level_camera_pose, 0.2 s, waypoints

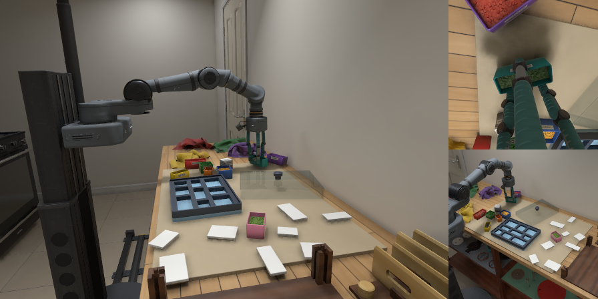R 144 343 1251, 1 100 -1, 89 -1 -45, 52. Base. Camera 396, -1 23 97, 100 3 0
R536586563501600499589499455052 B500500500

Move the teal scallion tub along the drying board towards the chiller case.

R534582559501600499589499455046
